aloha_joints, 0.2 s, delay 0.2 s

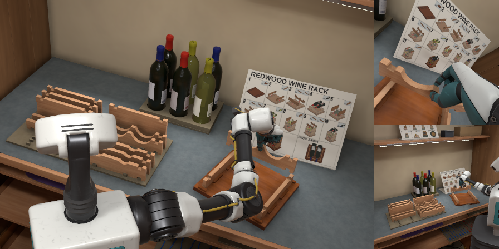R joints 30 59 67 29 -71 36, 455 -728 140, 3 -3 -100, 57 -82 5, 2, tips 15 34 124, 16 58 126, 6 44 66, -10 40 59, -20 38 55. Torso joints 326. Base. Camera -701 103 1262, 72 -33 -61, -34 -93 10
[0.522, 1.022, 1.175, 0.498, -1.240, 0.635, 0.02, 0.015, 0.034, 0.124, 0.016, 0.058, 0.126, 0.006, 0.044, 0.066, -0.010, 0.040, 0.059, -0.020, 0.038, 0.055, 0.326, 0.000, 0.000, 0.000]

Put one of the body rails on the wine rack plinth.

[0.521, 1.032, 1.134, 0.505, -1.206, 0.620, 0.00, 0.016, 0.044, 0.121, 0.017, 0.049, 0.122, 0.006, 0.044, 0.067, -0.010, 0.040, 0.059, -0.020, 0.038, 0.055, 0.326, 0.000, 0.000, 0.000]
